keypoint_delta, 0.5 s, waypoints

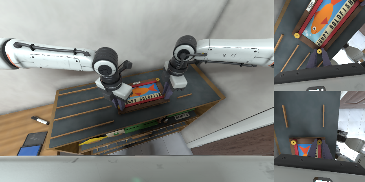R 150 441 294, 0 100 0, 12 0 -99, 20. L -82 440 228, 1 100 0, 88 0 -48, 20. Base. Head 0 54. Camera 488, 0 81 58, 100 0 0

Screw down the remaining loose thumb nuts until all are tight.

R501498500524501484472501515 L500500500471499488527499512 B500500500 E499500
